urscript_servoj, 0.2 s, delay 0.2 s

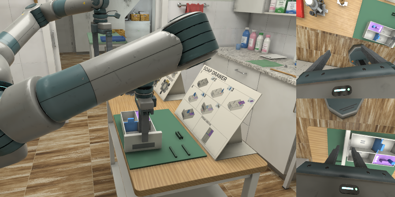R joints 118 29 -124 118 -76 62 103, 522 -135 81, 0 0 -100, 42 91 0, 50. L joints 122 46 -99 99 -66 100 -127, 572 278 303, 0 0 -100, 0 -100 0, 128. Torso joints 630. Camera 63 -763 565, 56 73 -39, 80 -60 1
servoj([2.0567, 0.5108, -2.1638, 2.0522, -1.3268, 1.0899, 1.7902]) # right
rq_move(154) # right
servoj([2.1277, 0.7972, -1.7309, 1.7221, -1.1529, 1.7505, -2.2105]) # left
rq_move(0) # left
set_torso([0.630])

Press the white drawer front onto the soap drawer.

servoj([2.0997, 0.5233, -2.1321, 2.0473, -1.2687, 1.1342, 1.7625]) # right
servoj([2.1280, 0.7978, -1.7308, 1.7230, -1.1529, 1.7504, -2.2100]) # left
